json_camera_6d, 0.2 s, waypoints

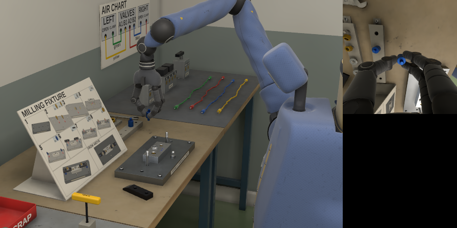R -92 -8 2061, 0 95 32, 94 11 -32, 9, tips 0 -17 176, 15 16 178, -15 14 178. Base. Camera 766, 2 -94 -33
{"arm": {"position": [-0.092, -0.008, 2.061], "rotation": [0.342, -0.306, 0.888, 0.940, 0.108, -0.324], "gripper": 0.009, "thumb": [0.000, -0.017, 0.176], "index": [0.015, 0.016, 0.178], "middle": [-0.015, 0.014, 0.178]}, "base": [0.000, 0.000, 0.000]}

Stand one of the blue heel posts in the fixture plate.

{"arm": {"position": [-0.059, 0.007, 2.012], "rotation": [0.342, -0.303, 0.889, 0.940, 0.099, -0.327], "gripper": 0.000, "thumb": [0.000, -0.006, 0.172], "index": [0.015, 0.007, 0.175], "middle": [-0.015, 0.005, 0.175]}, "base": [0.000, 0.000, 0.000]}
